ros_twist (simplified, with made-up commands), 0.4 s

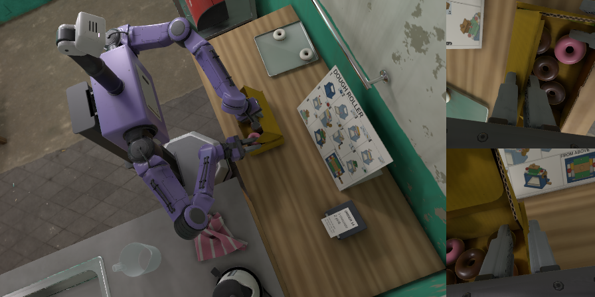R 453 -261 120, 94 0 -35, -1 -100 -2, 22. L 496 -179 198, 36 2 -93, -93 -4 -36, 14. Base. Camera 406 -706 1410, -7 35 -94, 93 -31 -18

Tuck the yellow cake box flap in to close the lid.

right_twist: {linear: {x: 0.028, y: -0.164, z: 0.043}, angular: {x: -0.19, y: 0.03, z: -0.26}}
right_gripper: {position: 0.033}
left_twist: {linear: {x: 0.003, y: 0.000, z: -0.001}, angular: {x: 0.00, y: 0.00, z: -0.06}}
left_gripper: {position: 0.013}
cmd_vel: {linear: {x: 0.000, y: 0.000}, angular: {z: 0.000}}
